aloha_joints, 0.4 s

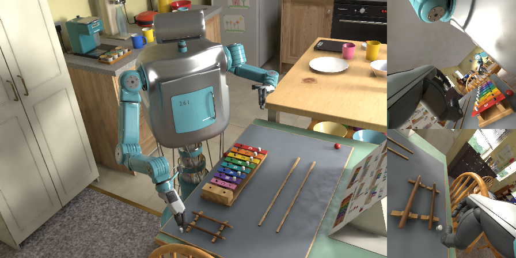R joints 27 19 -13 98 17 -77 10, 548 -243 61, 0 0 -100, 100 9 0, 13, tips 18 27 106, 17 67 108, 6 43 74. L joints -58 5 54 127 139 -76 -98, 159 321 182, 59 -49 -64, -49 41 -76, 19, tips 16 -23 106, 17 -71 108, 7 -44 74. Torso joints 328. Base. Camera 1517 -466 1098, -80 26 -54, 37 93 -9
[-1.020, 0.087, 0.949, 2.220, 2.418, -1.332, -1.703, 0.20, 0.016, -0.023, 0.106, 0.017, -0.071, 0.108, 0.007, -0.044, 0.074, 0.473, 0.327, -0.227, 1.714, 0.303, -1.349, 0.179, 0.14, 0.018, 0.027, 0.106, 0.017, 0.067, 0.108, 0.006, 0.043, 0.074, 0.328, 0.000, 0.000, 0.000]

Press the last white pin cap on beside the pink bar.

[-1.019, 0.087, 0.949, 2.219, 2.418, -1.332, -1.703, 0.20, 0.016, -0.023, 0.106, 0.017, -0.071, 0.108, 0.007, -0.044, 0.074, 0.441, 0.314, -0.236, 1.641, 0.280, -1.252, 0.173, 0.13, 0.018, 0.026, 0.106, 0.017, 0.067, 0.108, 0.006, 0.044, 0.074, 0.328, 0.000, 0.000, 0.000]
